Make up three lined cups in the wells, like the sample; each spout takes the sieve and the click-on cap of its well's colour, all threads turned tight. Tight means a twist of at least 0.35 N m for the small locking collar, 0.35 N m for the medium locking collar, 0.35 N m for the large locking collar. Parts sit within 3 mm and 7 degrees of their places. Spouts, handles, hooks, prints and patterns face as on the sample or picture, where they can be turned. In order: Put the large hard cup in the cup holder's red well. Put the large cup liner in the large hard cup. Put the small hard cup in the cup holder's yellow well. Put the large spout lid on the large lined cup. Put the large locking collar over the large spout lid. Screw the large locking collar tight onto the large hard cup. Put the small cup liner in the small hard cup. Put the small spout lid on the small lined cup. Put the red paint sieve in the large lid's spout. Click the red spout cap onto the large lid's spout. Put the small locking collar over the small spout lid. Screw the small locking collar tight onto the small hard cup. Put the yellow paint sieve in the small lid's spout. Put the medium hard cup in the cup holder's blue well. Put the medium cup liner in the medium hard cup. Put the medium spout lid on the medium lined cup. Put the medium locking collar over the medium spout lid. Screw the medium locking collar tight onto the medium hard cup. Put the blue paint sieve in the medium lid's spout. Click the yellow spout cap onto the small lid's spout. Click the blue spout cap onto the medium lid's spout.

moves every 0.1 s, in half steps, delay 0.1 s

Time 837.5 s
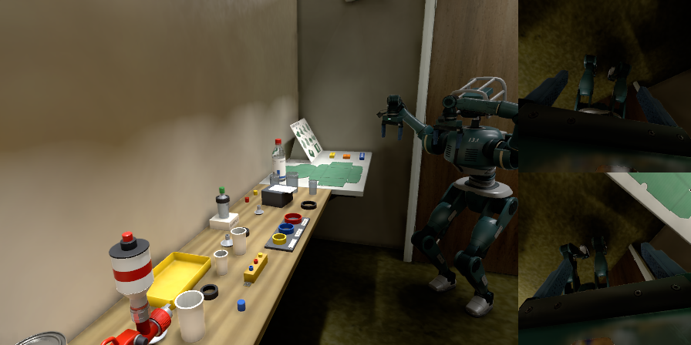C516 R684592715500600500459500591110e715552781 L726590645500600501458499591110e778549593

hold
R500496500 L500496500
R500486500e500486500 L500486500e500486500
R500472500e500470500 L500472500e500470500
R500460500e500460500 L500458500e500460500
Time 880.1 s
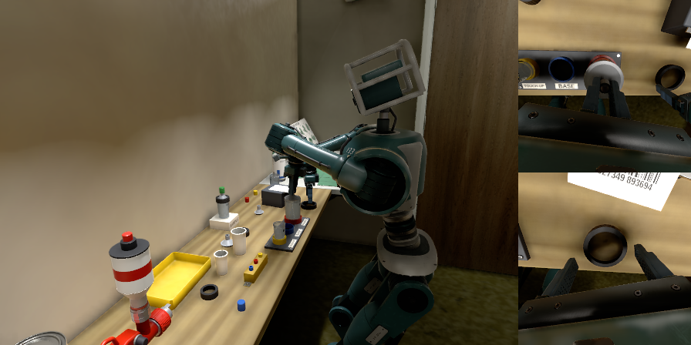C516 R549642613501600501507499600090e619569634 L524617570488599508554500584015e510545496

hold
R497512504 L498524501
R497524504 L500514500
R497532504 L500506500
R498532501 L500504500498502501511
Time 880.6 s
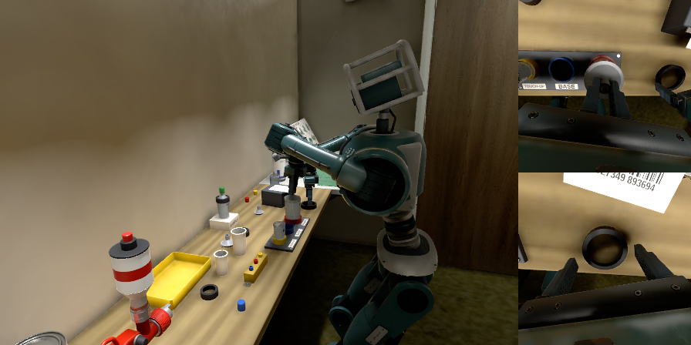C516 R549644614501600500507500600090e618569634 L524617570487599508554500584016e510545496

R498524501 L500504500
R500514500
R500506500
R500504500500500500482 L502496499
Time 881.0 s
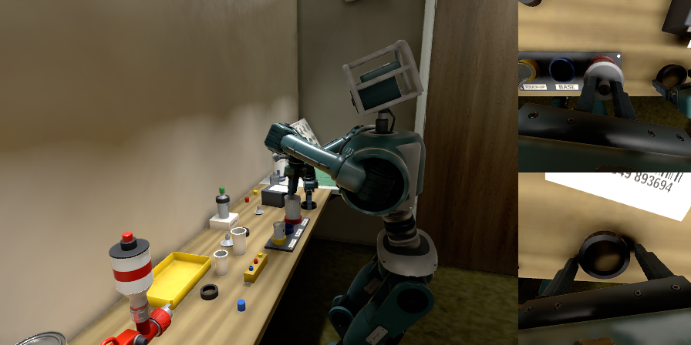C516 R549649614501600500507500600090e616570635 L524617570487599508555501584027e510545496

L500488500
L500480500502498499500
L501476502511492494500
L501474502520484487500
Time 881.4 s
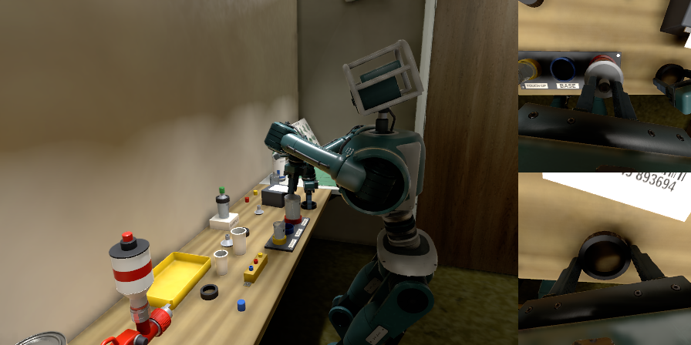C516 R549650614501600500507500600076e616570635 L524615570487599508554500584027e510544496

L501482497531476477500
R500500500500500500496 L503492494537468471500
R500492500 L503498489536462465500
R500480500500498500500 L501502486535458459540e457522419
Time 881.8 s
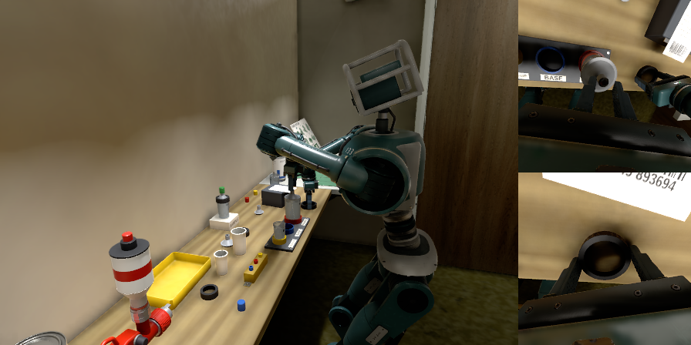C516 R549650614501600500507500600076e616570635 L524611569499596527537475589027e502544485

R499462498498486501500 L499506480531454456540e463528422
R499444498497472499500 L498508479526450455540
R500424500497454499500 L498510479521446450540
R500408496495436498500 L495510478519446447536
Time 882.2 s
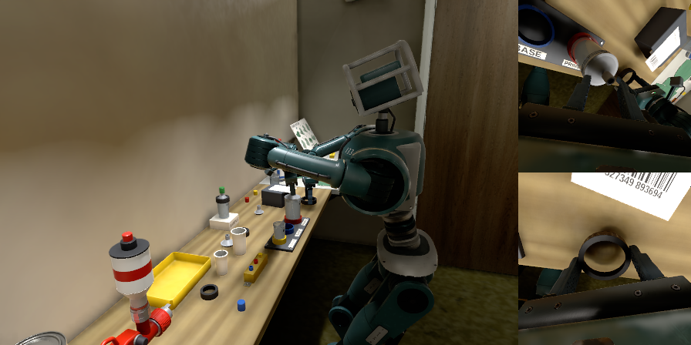C516 R549642614501600499496501600076e619569634 L524612565514585551493449586047e494550468

R496396488493426499500 L495512478516446444500
R490394481493420499500 L496516480515446442500
R479398466493418499500e462470505 L497518481514448441500
R471408450491420500500e445460507 L500522482515452438500
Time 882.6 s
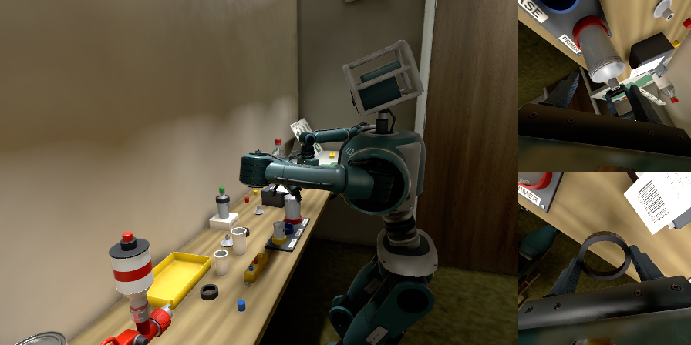C516 R548620611502600495446505584076e619567634 L523615561521569569441453565083e490559454

R462428432492420502500 L504530486517456439500
R455450420490420503500 L507538492519460442500
R453476416491428505500 L510542497519462454500e534652453
R456494421491436505500 L512544501518464466500
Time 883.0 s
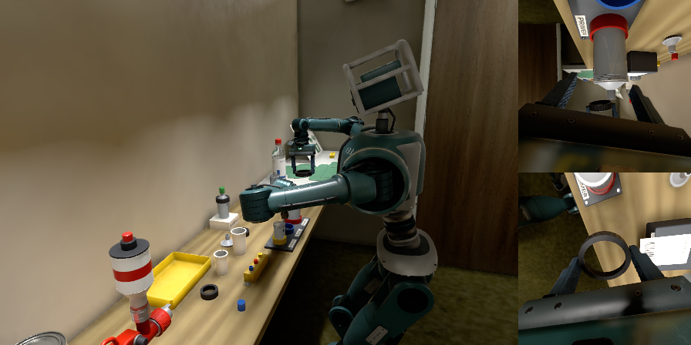C516 R540604597505599491408508537076e604559635 L524621558522550584408482535083e491581441

R456506421489436506500 L512542505518464474500
R454520418489432506500e418484482 L506536506518462483500
R457532423490434507500e421492479 L506528506518464491500
R469540446492448506500e444506484 L503516505514470497500e626620494
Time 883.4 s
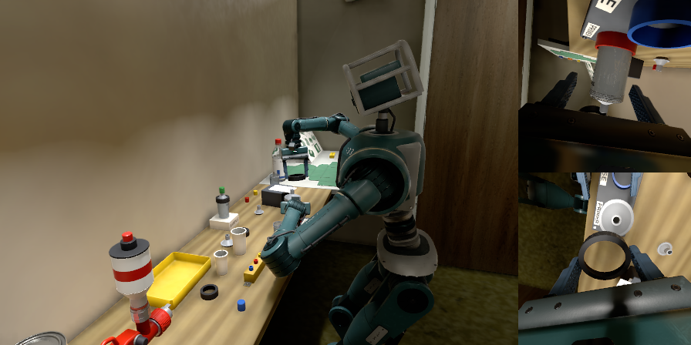C516 R530605580507599487401506487076e585554632 L526630558506535594400499507083e507615434

R482546466492462506500 L503508505513476500500e652616505
R490542481495474503500 L496510509510480502500e645592518
R495532491498488501500 L493510522505486502500e606556534
R497522499 L493510533503492501500e566532544
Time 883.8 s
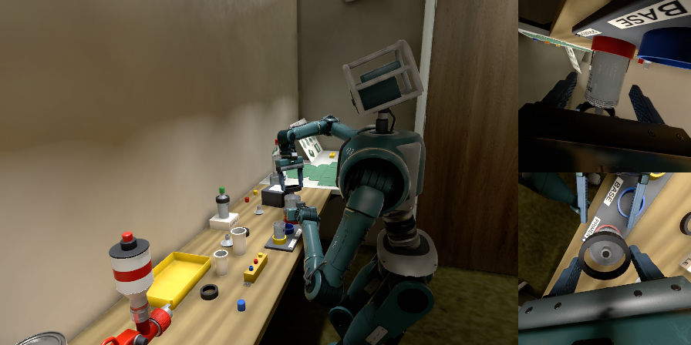C516 R525614571508598484410501457076e576556630 L526633560489526596401500488083e535638435

L494510540e539520547
L495510537e524512541
L496508531e516506534
L498504522e512504523
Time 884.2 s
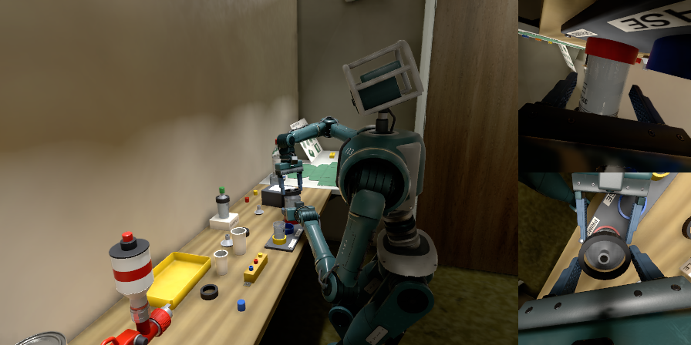C516 R524617571508598484410501456076e575557630 L525635567486525596401500485083e546643444

L498502513e511504517
L499502507
hold
L500500500
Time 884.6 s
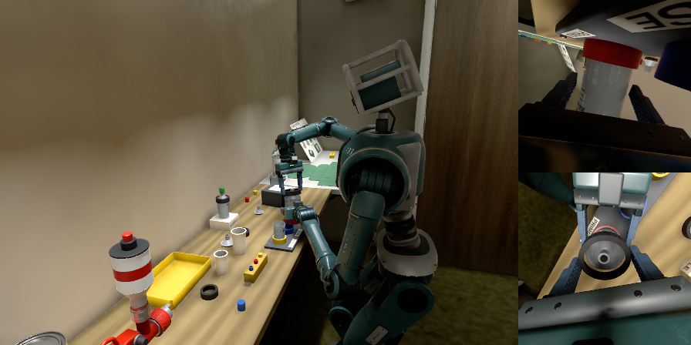C516 R524617571508598485410501456076e575557630 L524636571486525596401500485083e548644448

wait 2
R500504500
R498510501501500502500
R498512501
R500512500
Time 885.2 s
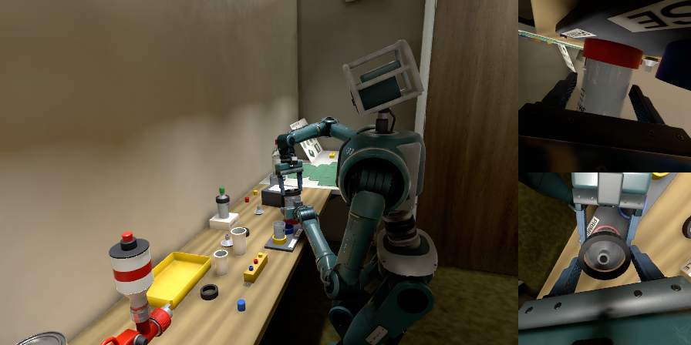C516 R524617571508599485410500456076e575558630 L524636571486525596401500485083e548644448

R503508496
R503504494
R503504494
R503506494
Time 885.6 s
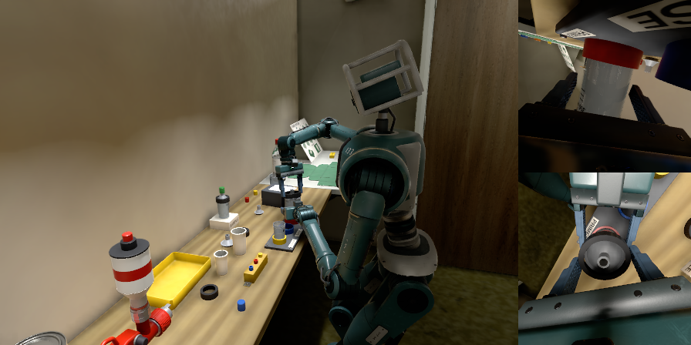C516 R525619570507599485410500456076e575558630 L524636571486525596401500485083e548644448

R503508496509500504500
R498508501519500510500
R498506501519498510500
hold
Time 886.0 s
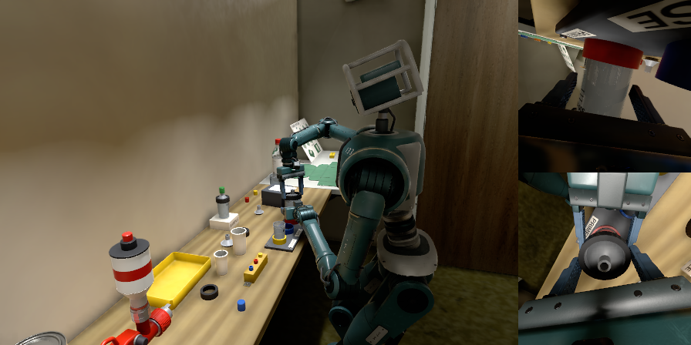C516 R525621570504600492410500456076e573558629 L524636571486525596401500485083e548644448

hold
hold
R498502501504500503500
R499506503509500504500 L497500499500498500472e514504504
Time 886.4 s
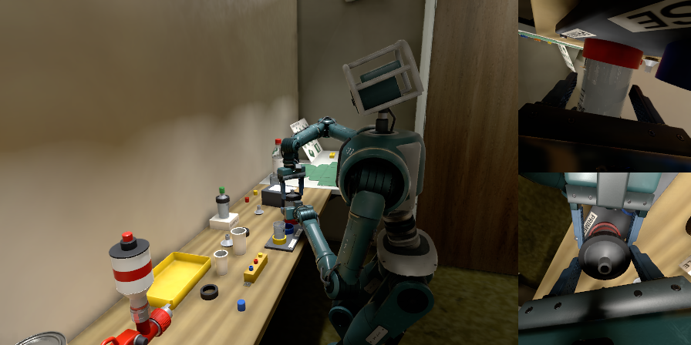C516 R525621570502600496410500455076e572557628 L524636571486525596401500485083e548644448

R501508502 Le514504504
R500508500 L500500500
hold
R499510503500506500500
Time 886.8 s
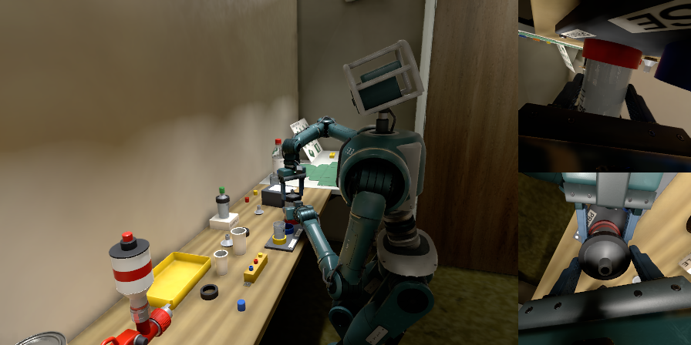C516 R525622570500600500411500455076e571557628 L524636571485525596401500484063e550644449

R499510503500530500500
R499510503502556499500e496496497
R499510503502580499500e496494497
R499510503500598500500e499498498
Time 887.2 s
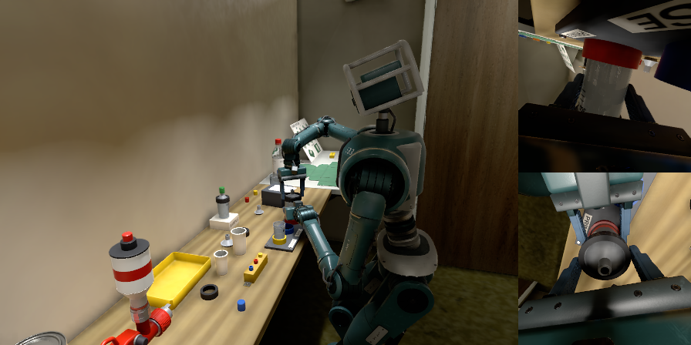C516 R525622570500600500402500482076e571556628 L524636571485525596401500484063e550644449

R501510502500606500500
R501510502500606500500
R501510502500606500500
R501510502500608500500e499494498
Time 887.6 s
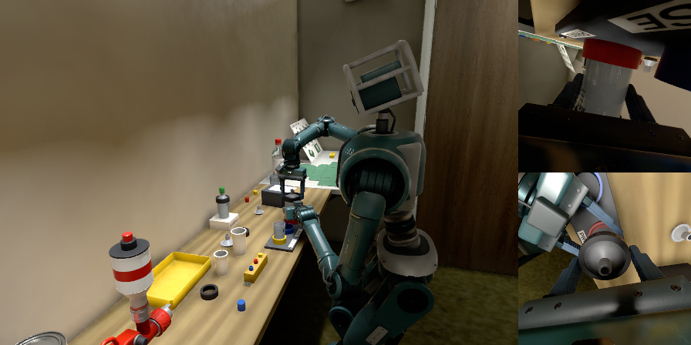C516 R525622570500600500417500556076e571556628 L524636571485525596401500484065e550644449

R501508502499606498500
R501508502499606498500
R501506502500606500500
R501506502500606500500e498494496
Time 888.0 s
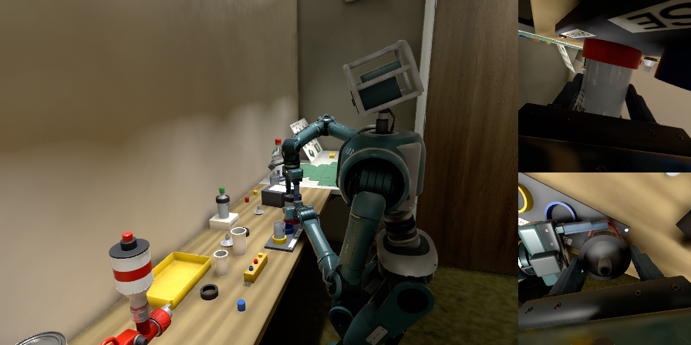C516 R525622570500600500481500598076e571555627 L524636571485525596401500484065e550644449

R501506502499608498500
R501504502499608498500
R500504500500608500500
R500504500500606500500e499494498
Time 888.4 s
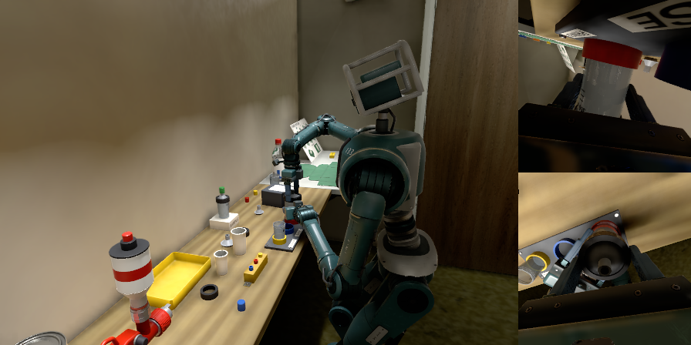C516 R525622570500600500557500582076e571554627 L524636571485525596401500485065e550644449

R500504500500606500500
R500504500500606500500
R500504500500602500500e499494498
R500504500500594500500
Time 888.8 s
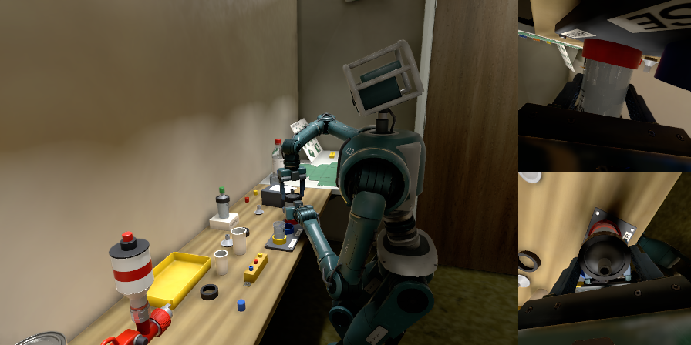C516 R525622570500600500598500518076e571553627 L524636571485525596401500484065e550644449

R500504500500582500500
R500504500500568500500
R500504500500540500500
hold
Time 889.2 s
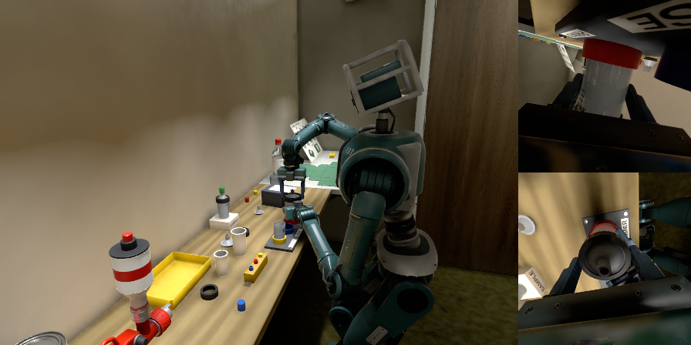C516 R525622570500600500593500464076e571552627 L524636571485525596401500484065e550644449

hold
R500504500500500500510
hold
hold
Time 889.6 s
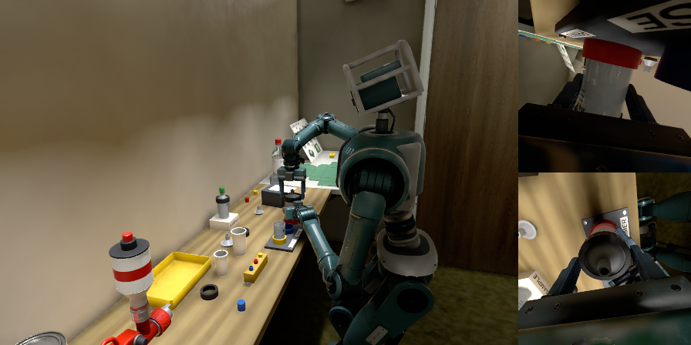C516 R525623570500600500593500462084e571552627 L524636571485525596401500484065e550644449

hold
R500500500498496501500
R500500500498472501500e502496499
R500500500500442500500
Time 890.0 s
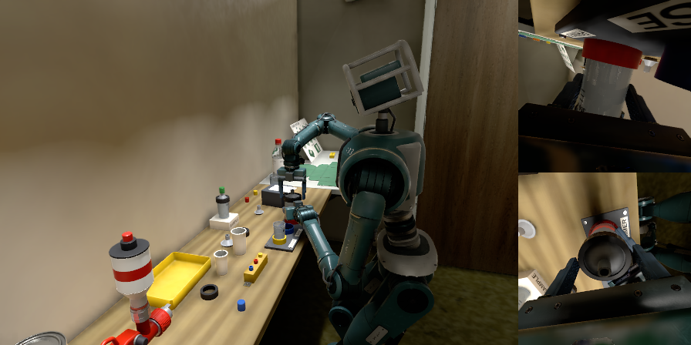C516 R525623570500600500594500466086e571553627 L524636571485525596401500484065e550644449

R500500500500416500500
R500500500500400500500
R500500500500394500500e501502502
R500500500500390500500
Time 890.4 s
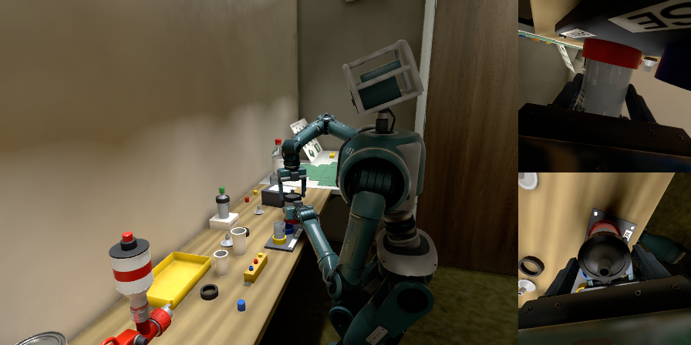C516 R525623570500600500596500530086e571553627 L524636571485525596401500484065e550644449

R500500500500390500500
R500500500500392500500e497506499
R500500500500392500500
R500500500500390500500e500500500
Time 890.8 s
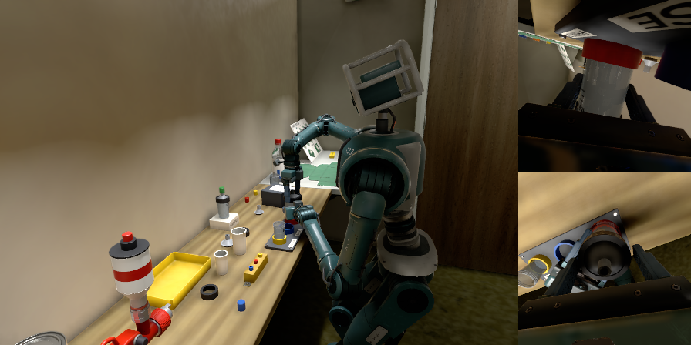C516 R525623570500600500544500590086e571554627 L524636571485525596401500484065e550644449

R500500500500390500500
R500500500500392500500
R498500501500392500500e497504499
R498500501500390500500
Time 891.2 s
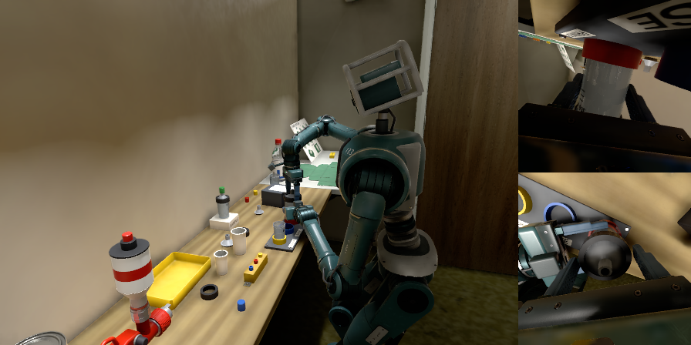C516 R525623570501600500464500593086e571555627 L524636571485525596401500484065e550645449

R500500500500390500500
R500502500500390500500e500502500
R500500500500390500500
R500500500500392500500
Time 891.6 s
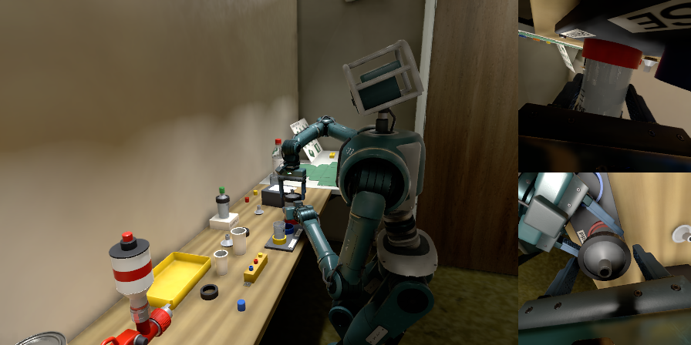C516 R525623570500600500407500537086e571556627 L524636571485525596401500484065e550644449

R500500500500392500500e501504502
R500500500500390500500
R500500500500390500500
R500502500500390500500e501502502
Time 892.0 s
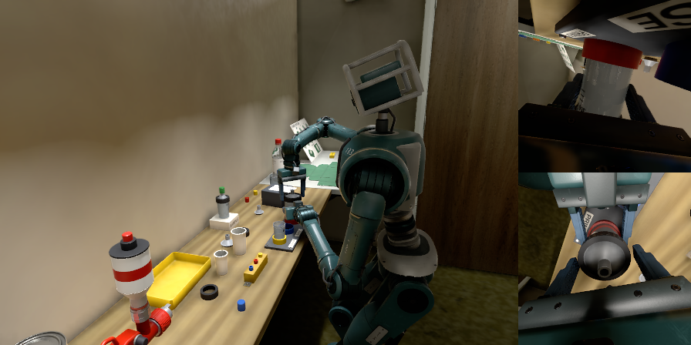C516 R525623570500600500410500457086e571557628 L524636571485525596401500484065e550645449

R500500500500392500500
R500500500500390500500
R500500500500390500500e500502500
R500500500500392500500
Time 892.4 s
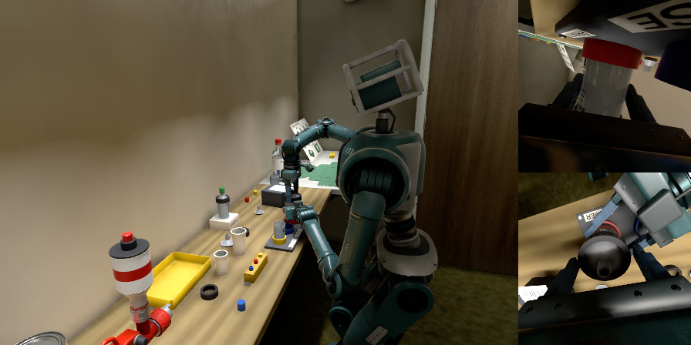C516 R525623570500600500470500405086e571558628 L524636571485525596401500484065e550644449

R500500500500398500500
R500500500500402500500e500502500
R498500501498416501500
R500500500498432501500
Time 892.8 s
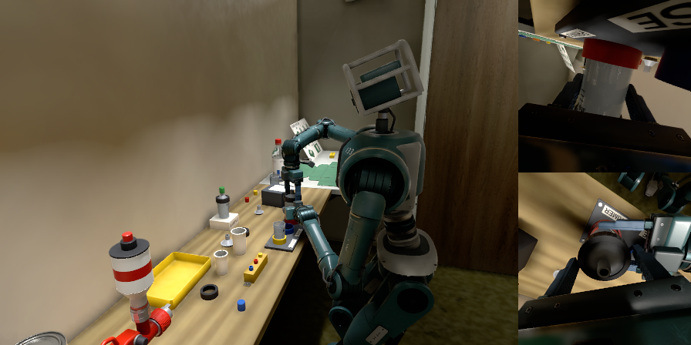C516 R525623570500600500543500410086e571559628 L524636571485525596401500484065e550644449

R500500500500460500500
hold
hold
hold
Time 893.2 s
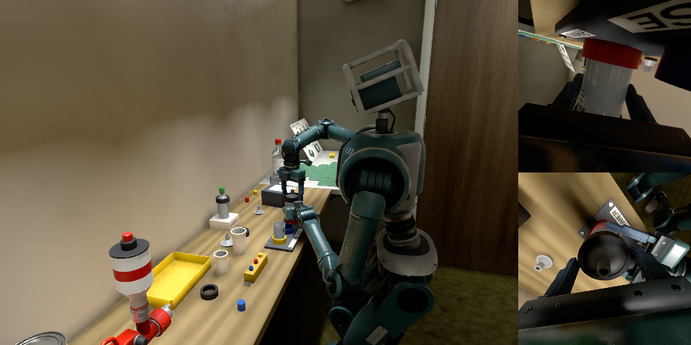C516 R525623570500600500564500423086e571559628 L524636571485525596401500484065e550644449

R500500500500500500486
hold
hold
hold
R500500500500506500500
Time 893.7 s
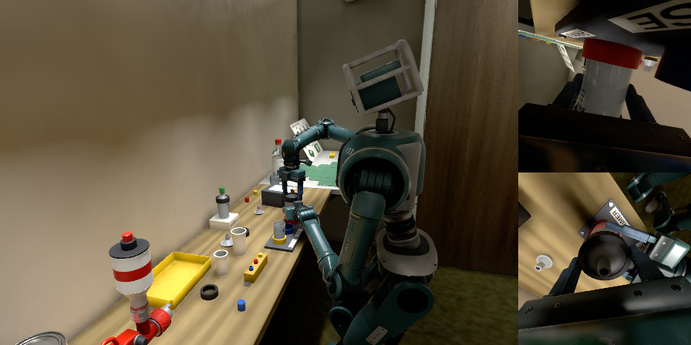C516 R525623570500600500564500423076e571559628 L524636571485525596401500484065e550644449

R500500500500530500495
R500500500500556500500e499494498
R500500500500580500500
R500500500500596500500
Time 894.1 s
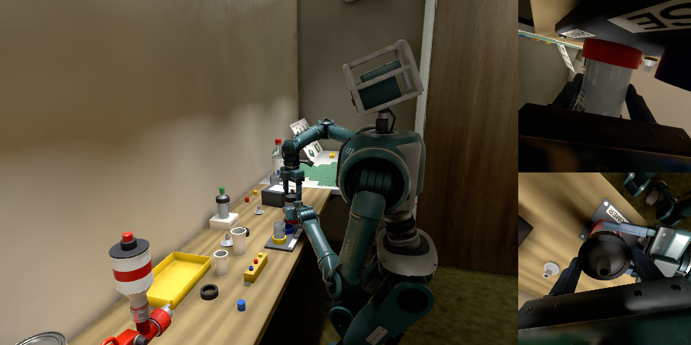C516 R525623570500600500546500411076e571559628 L524636571485525596401500485065e550644449

R500500500500602500500e499494498
R500500500500604500500
R500500500500604500500
R500500500500604500500e500496500
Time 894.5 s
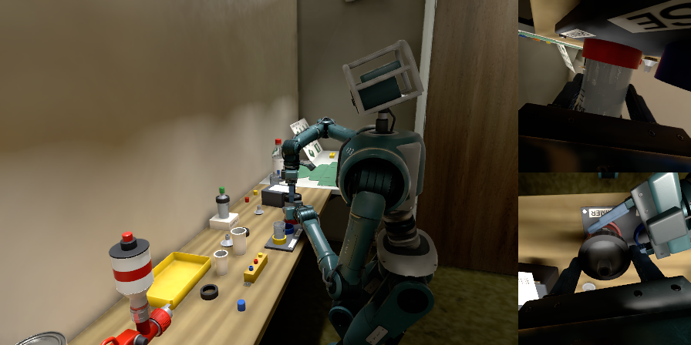C516 R525623570500600500473500404076e571558628 L524636571485524596401500485065e550644449

R500500500500604500500
R500500500500604500500
R500500500500606500500e499494498
R500500500500606500500
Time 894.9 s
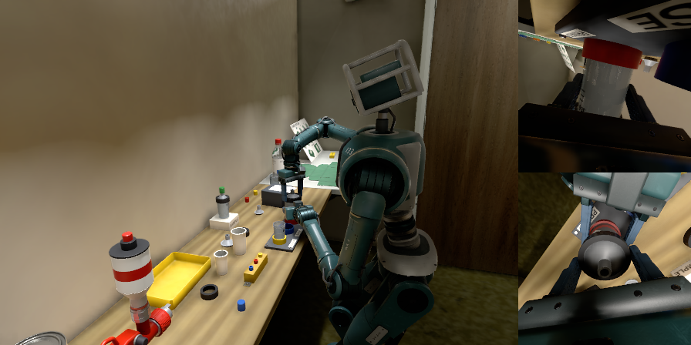C516 R525623570500600500413500451076e571558628 L524636571485524596401500485065e550644449

R500500500500604500500
R500500500500604500500e503492501
R500500500500606500500
R500500500500604500500
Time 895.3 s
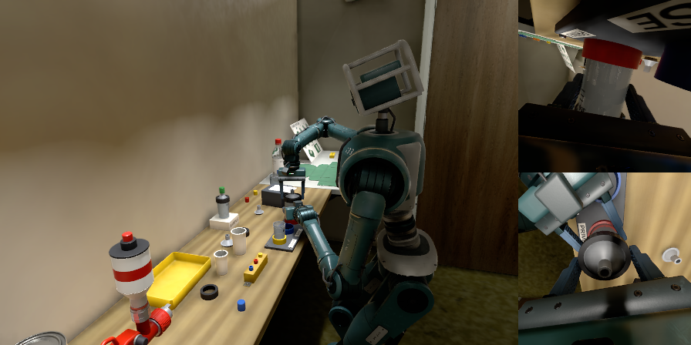C516 R525623570500600500404500527076e571556627 L524636571485525596401500484065e550644449

R500500500500604500500
R500500500500604500500e499494498
R500500500500604500500
R500500500500604500500
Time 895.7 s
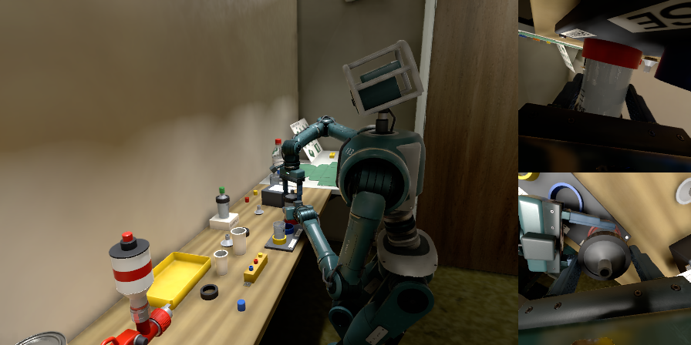C516 R525623570501600500451500587076e571556627 L524636571485525596401500484065e550644449

R500500500500604500500e503494501
R500500500500604500500
R500500500500600500500
R500500500500594500500
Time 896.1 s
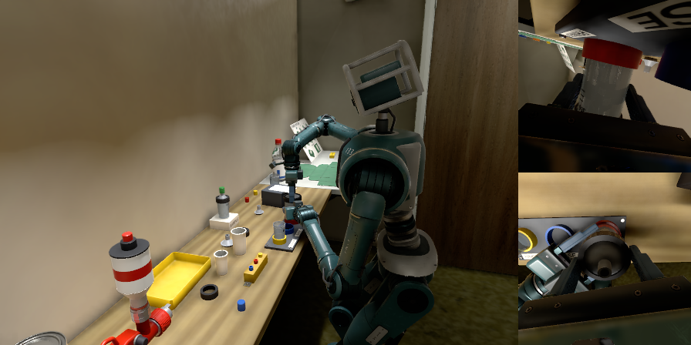C516 R525623570500600500526500596076e571555627 L524636571485525596401500484065e550644449

R500500500500584500500e498492496
R500500500500570500500
R500500500500554500500
R500500500500540500500
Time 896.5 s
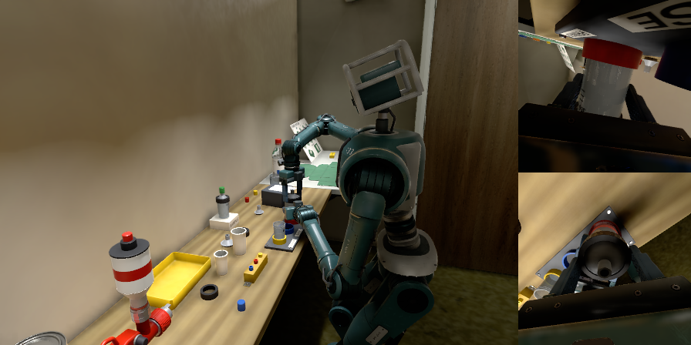C516 R525623570500600500578500563076e571554627 L524636571485525596401500485065e550644449

R500500500500520500500
R500500500500506500500
hold
hold
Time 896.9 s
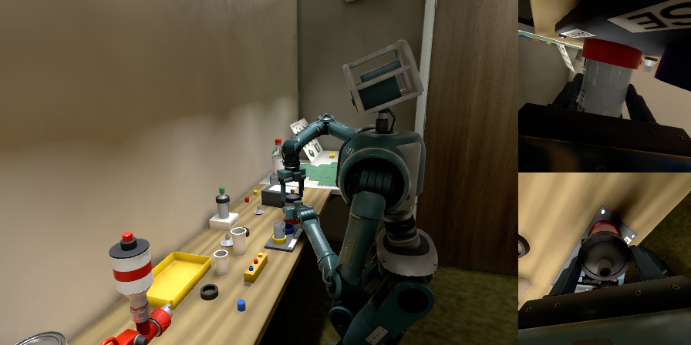C516 R525623570500600500588500547076e571554627 L524636571485525596401500485065e550644449

R500500500500514500500
R500500500500526500500
R500500500500520500500
hold
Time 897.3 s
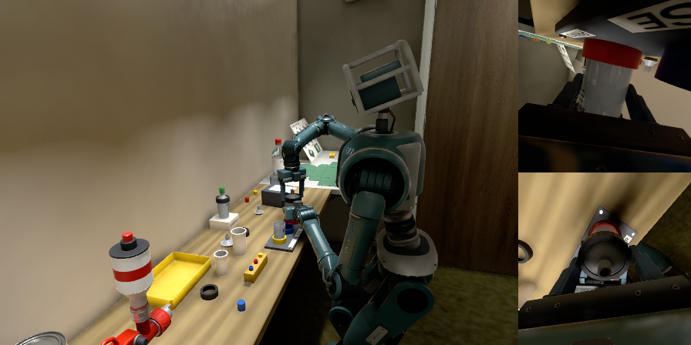C516 R525623570500600500592500539076e571554627 L524636571485525596401500485065e550644449

hold
R500500500500500500510
hold
hold
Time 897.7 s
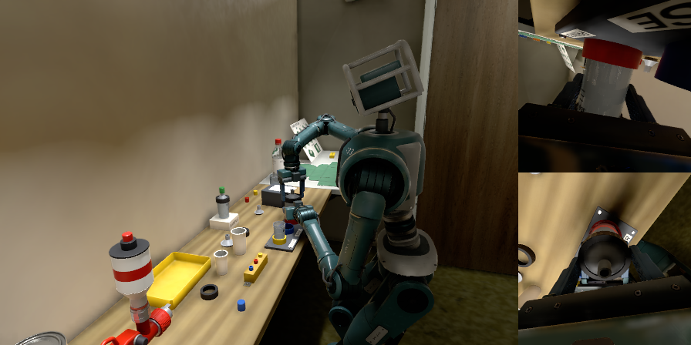C516 R525623570500600500593500536080e571554627 L524636571485525596401500485065e550644449

hold
R500500500500496500500
R500500500500472500500
R500500500500442500500e499498498
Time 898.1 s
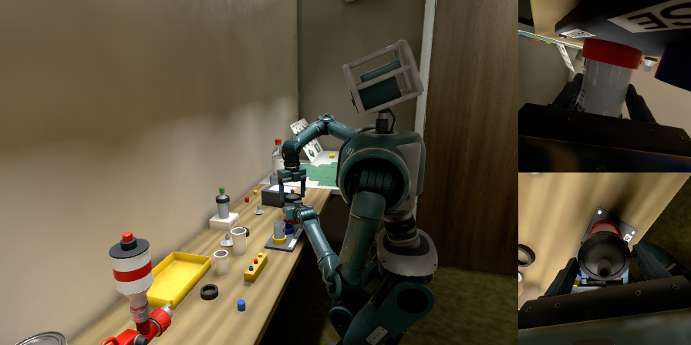C516 R525623570500600500593500537086e571554627 L524636571485525596401500484065e550644449

R500500500500416500500
R498500501500400500500
R498500501500398500500e497504499
R500500500500404500500
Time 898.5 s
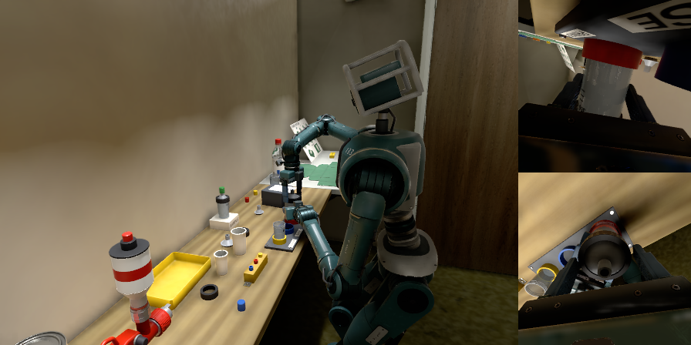C516 R525623570500600500558500582086e571555627 L524636571485525596401500484065e550645449

R500500500500416500500
R500500500500432500500
R500500500500460500500
hold
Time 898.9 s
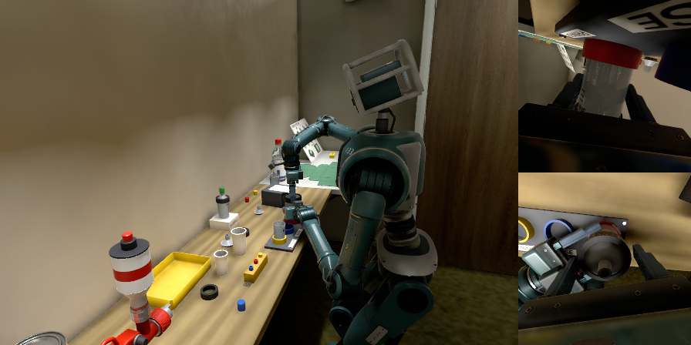C516 R525623570500600500499500600086e571556627 L524636571485525596401500484065e550644449

hold
R500500500500500500486
hold
hold
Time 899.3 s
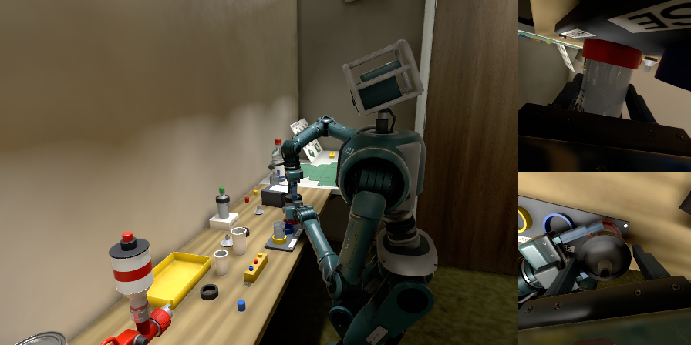C516 R525623570500600500492500600081e571556627 L524636571485525596401500484065e550644449

hold
R500500500500504500500
R500500500500526500495e498494496
R500500500500548500500
